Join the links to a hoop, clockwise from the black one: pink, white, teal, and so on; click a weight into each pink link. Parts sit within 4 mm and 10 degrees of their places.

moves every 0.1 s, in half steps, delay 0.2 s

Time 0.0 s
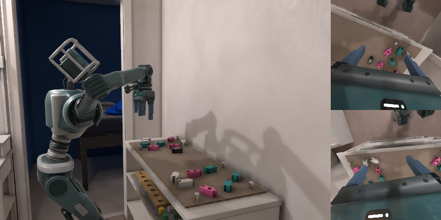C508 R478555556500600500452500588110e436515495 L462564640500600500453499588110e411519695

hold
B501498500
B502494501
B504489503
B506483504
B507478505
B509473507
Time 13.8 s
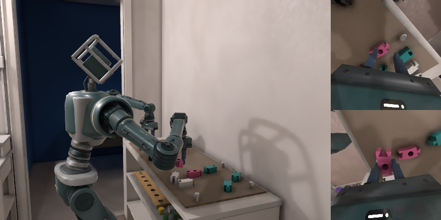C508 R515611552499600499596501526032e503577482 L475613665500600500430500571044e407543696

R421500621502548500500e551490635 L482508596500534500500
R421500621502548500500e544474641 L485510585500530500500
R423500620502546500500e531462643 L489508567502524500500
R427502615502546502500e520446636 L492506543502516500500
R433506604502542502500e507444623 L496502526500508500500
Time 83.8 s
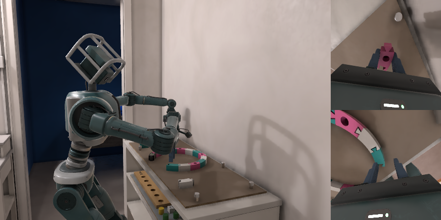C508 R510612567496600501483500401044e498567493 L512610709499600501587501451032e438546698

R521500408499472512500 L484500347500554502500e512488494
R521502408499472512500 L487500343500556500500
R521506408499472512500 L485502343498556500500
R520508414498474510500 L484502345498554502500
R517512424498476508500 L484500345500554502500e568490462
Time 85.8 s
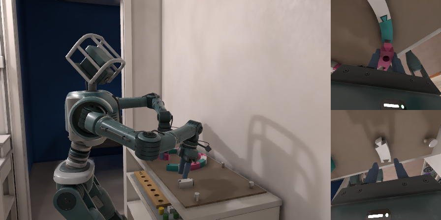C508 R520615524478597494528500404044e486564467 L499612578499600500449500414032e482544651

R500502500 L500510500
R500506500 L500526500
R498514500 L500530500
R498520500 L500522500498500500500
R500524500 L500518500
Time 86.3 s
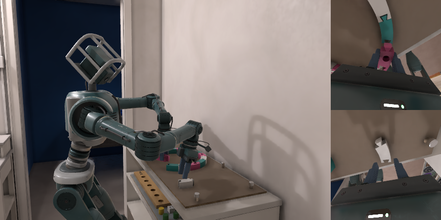C508 R520616524478597494528500404044e486564467 L499615578499600500449500414032e482545651

R500526500 L500520502
R500528500 L502524500
R500526500 L502526500
R500522500 L502526500
R502514500 L502522500
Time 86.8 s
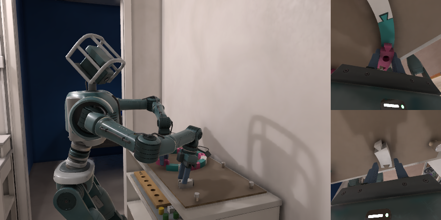C508 R520622523478597494528500404044e486566468 L499621578499600499449499414032e482549651

R500508500 L500514500
hold
hold
hold
R502500500498500500478 L500502500500500500512
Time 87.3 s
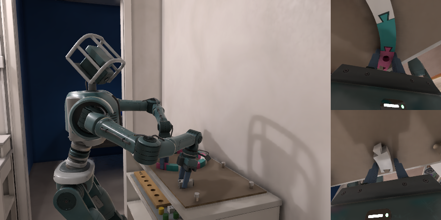C508 R520626523478597494528500404044e485567468 L499625578499600500449499414032e482552650

hold
R500500500
hold
hold
hold
R500490500 L500492500
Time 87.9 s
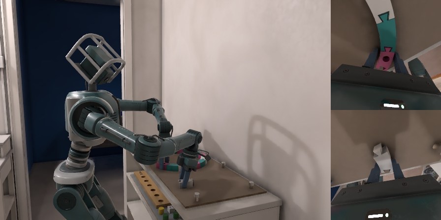C508 R520626523478597493528499404032e486567468 L499626578499600500449499414044e482552650

R500474500 L500478500
R500454500 L500460500
R500438502 L498448500
R494438507500504500500 L497448503500496500500
R490452518500510500500e506480501 L495462511500486502500
R481474537500520500500e512476509 L493478523500474502500
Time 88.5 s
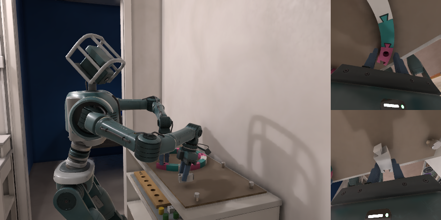C508 R520617524478597493528499404032e486564468 L499618578500600500449499414044e482548651

R473490557500530502500e516484518 L488492534500462500500
R462498575500538502500 L485498546500446500500
R458500587500546500500 L481500557500432500500e473490555
R454502594502550500500 L476500570500420500500
R453500596502552500500 L472500578500410500500
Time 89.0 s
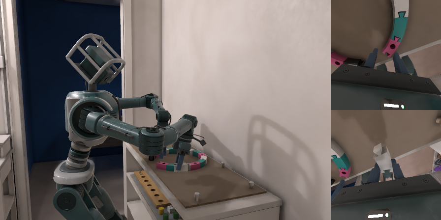C508 R514610535477597498507499400032e490560471 L497612586499600499475499403044e479545659

R453500596500552500500 L471500584500402500500
R453502596500552500500 L470502587500398502500
R454500594500552500500 L472500586500398502500e434496573
R456500595500552500500 L470500585502398500500e432494564
R456502595500552500500 L470500587502398500500e424496563
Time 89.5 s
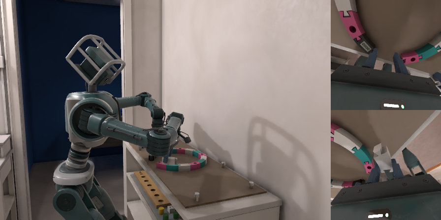C508 R501610561479597509461500408032e495565484 L489612607500600499556499417044e465545678

R456508595500552500500 L470502587502398502500
R462508586502548500500e507524569 L470500585500400502500
R467510571502540500500e502526562 L468502585500400502500
R475508554500530500500e501516549 L470500585502400500500
R484504535500520498500 L470500587502398500500
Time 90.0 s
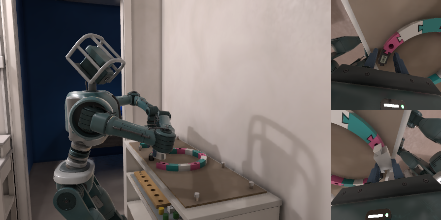C508 R489611586485597517424500435032e499568502 L481612630500600499600499496044e444545695

R492500519500512500500 L470500585500400500500
L470500585500400502500
R500500502500500500500 L470502585500400502500
L471504584500402502500
L474506576500410500500
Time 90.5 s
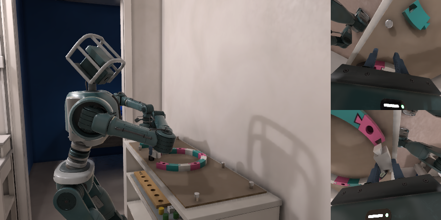C508 R485612595488597520414500449032e500570510 L473612653500600500562500579044e417547703

L476510568500420500500
R500500498 L481510557500434502500
L485508546500446502500
L489504532502460500500
L493502521502476500500
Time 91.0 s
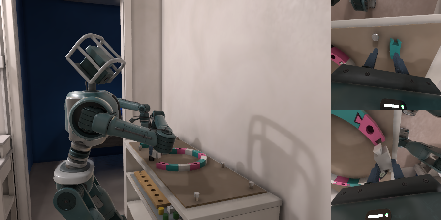C508 R485612595488597520414500449032e500570510 L467614673500600499488501599044e398549703

L495500511500488500500
hold
hold
hold
R500516502 L500504500
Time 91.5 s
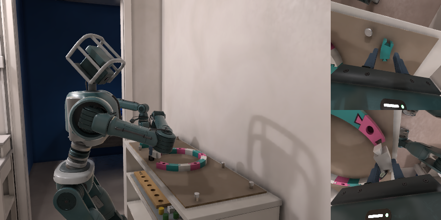C508 R485612594488597520414500449032e500570510 L465615678500600500467500594044e394549702

R500532502 L500510500502500500500
R500530500502500500500 L502518500
R500520500 L502522500
R500518500 L500524502
R500520500 L498526502
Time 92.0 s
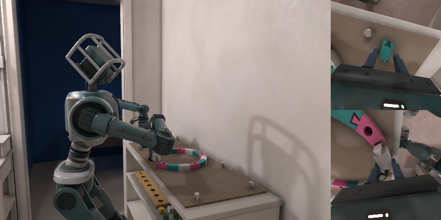C508 R485617595488597520414500449032e499573509 L465617678499600500467499594044e395549703

R500524498 L500526500
R501528496 L500524500
R500524498 L500518500
R500518500 L500512500
hold
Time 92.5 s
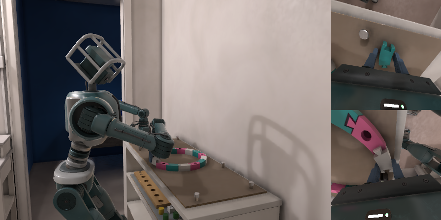C508 R485623594488597520414500449032e498576508 L465624678499600500467499594044e396549703

R500502500
hold
hold
R500502500500500500512 L500500500500500500497
hold
L500500500500500500497
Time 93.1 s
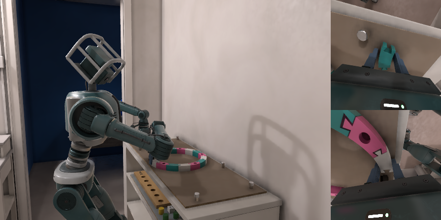C508 R485625594488597520414500449032e497577508 L465625678499600500467499594044e397549703

hold
L500500500500500500497
hold
L500500500500500500497
hold
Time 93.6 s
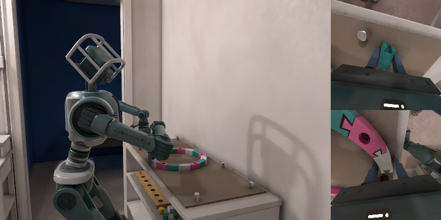C508 R485625594488597520414500449044e497577508 L465625678499600500467499594035e397549703

L500500500500500500497
hold
R500492500 L500490500500500500497
R500478500 L500474500
R500462498 L500456498500500500497
R498448498 L500440498
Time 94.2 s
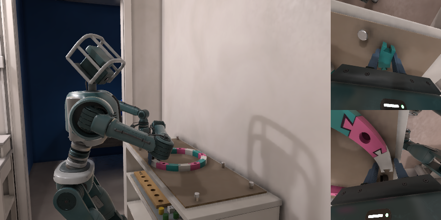C508 R485624594488597520414500449044e497577508 L465624678499600500467499594033e396549703

R501448494497502503497 L503440488500506500500
R507460487492504506500 L505456470500516500500
R518478477490508510497 L511476443500530500500
R526488465484510515500 L517488416500546500500
R531490456481512520497e501494494 L521494390500560500500e589490504
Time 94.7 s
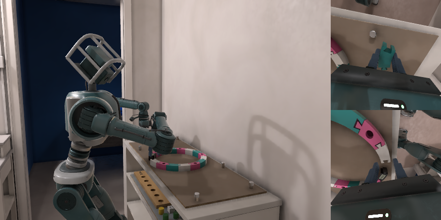C508 R486613592486597517413496451038e499571509 L465611674500600501474499597033e396549703

R534488450480514524500e502488484 L524494370500570500500
R534486448480516526497 L526492360500574500500
R534484448480516526500e506470483 L524492358500574502500
R536482449480514526497e508456483 L525492356498576500500
R536480449482514527500e509448488 L527490356498576500500
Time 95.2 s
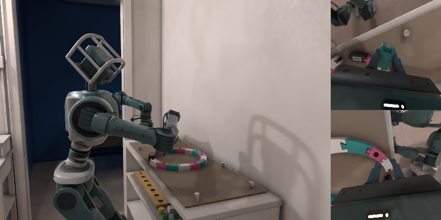C508 R495609580467594503411470465032e500568505 L471609641500600501533499594033e422545702

R534482450484516527497e507452489 L527490356498576500500
R534484450483516529500e504458493 L525490356498576502500
R533486454486514527497e504464501 L525492354498576502500
R529488462488512524500e503474505 L526492358498574500500
R523492470492510519497e504482509 L526494370498568500500
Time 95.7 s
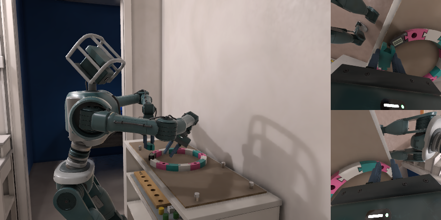C508 R505605566444582495419444485023e502556502 L478606603499600501587500549033e463541680

R515496481495506513500e501488504 L522496388498558500500
R506498491497502505497e500492502 L517498416498544500500
R503500497498500502500 L512498445498530500500
R500500500500500500497 L507498471498516500500
hold
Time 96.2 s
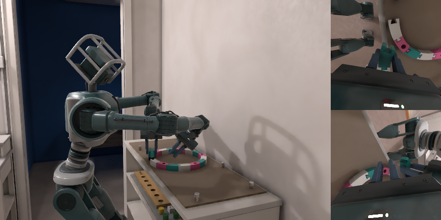C508 R509603560433574494426433493017e502551503 L483605574500600501600500498033e481541650

R500500500500500500497
hold
R500500500500500500497
B500500505
R500500500500500500497 B500500519
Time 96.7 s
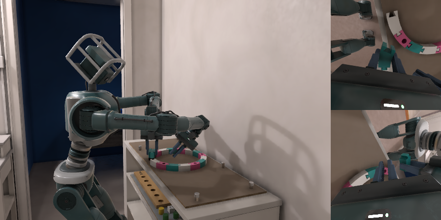C508 R509604560433574494426433493007e502551503 L483605572500600500600500494033e483541647

B500500537
B500500552
B500500557
B500500552
B500500539
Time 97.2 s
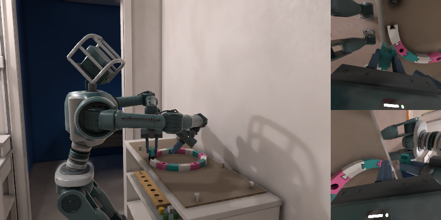C508 R509604573434574486428433484000e508551513 L482605581500600500600500506033e474541654

B500500521
hold
hold
hold
hold
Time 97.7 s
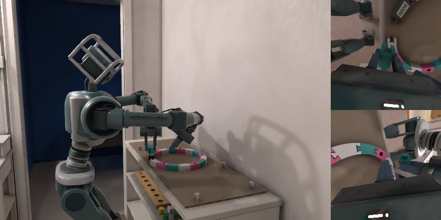C508 R508604583436574480429433477000e514551526 L481605589500600500599500515033e463541662

R493502515e499494512 L500500500500500500490
R485506531e497484530
R474510560e493478558
R464514586e485490585
R450520610
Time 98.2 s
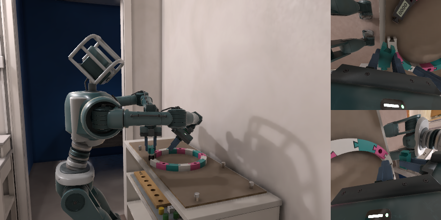C508 R506604587436574480429433477000e513550529 L481605589500600500599500515032e464541662

R445520623
R446520619
R454518600 L500500502
R467514571 L501508515502500500500
R480510545 L501520531504500501500
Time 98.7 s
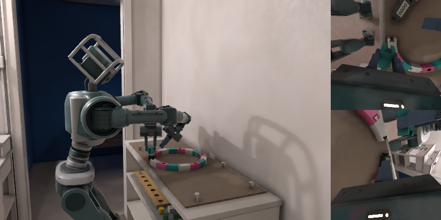C508 R493609617436574479430433477000e504552556 L481605589500600500599500515032e464541662

R484514517500502498500 L502536554506498501500
R480524499 L503544568508498502500
R473532492 L502540562508498502500
R470534489 L501528541506500501500
R476528490 L499518520504500499500
